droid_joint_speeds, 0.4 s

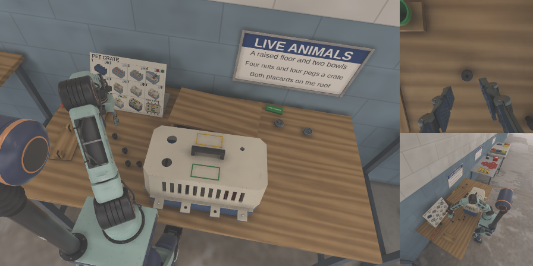R joints -32 40 -5 94 4 47 10, 503 252 129, 1 0 -100, 26 -97 0, 47. Torso joints 314. Base. Camera -223 -269 1192, 58 6 -81, 17 -98 5

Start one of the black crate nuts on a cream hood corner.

[0.01, 0.07, 0.01, 0.01, 0.00, -0.08, -0.01, 0.66, 0.000, 0.000, 0.000, 0.000]
